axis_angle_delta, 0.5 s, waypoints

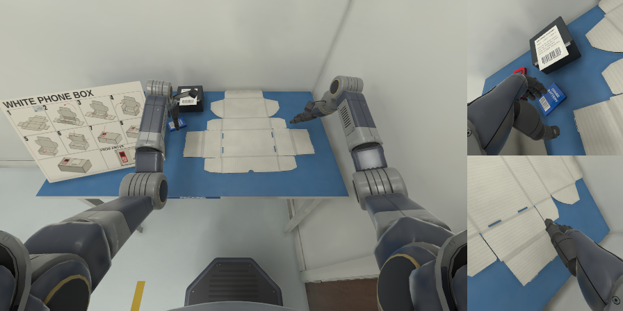R 616 -303 864, -31 -14 -94, 86 37 -34, 28, tips 55 104 74, 27 141 101, 4 153 102, -17 145 97, -40 123 85. L 690 242 866, -9 1 -100, -96 -27 8, 69, tips 15 -5 124, 20 -89 126, 4 -88 125, -13 -89 121, -27 -88 109. Base. Head 0 55. Camera 107 -1 1444, 57 0 -82, 0 -100 0

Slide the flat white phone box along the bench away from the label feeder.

right position: 0.0 0.0 0.0; gripper: 2.8; thumb: 0.0 0.0 0.0; index: 0.0 0.3 -0.3; middle: 0.0 0.0 0.0; ring: 0.0 0.0 0.0; little: 0.0 0.0 0.0
left position: -7.5 -4.7 0.3; rotation: -0.03 0.41 -0.91 32.9; gripper: 6.8; thumb: 0.0 0.0 0.0; index: 0.0 0.0 0.0; ring: 0.0 0.0 0.0; little: 0.0 -0.3 -0.1
base: 0.0 0.0 0.0
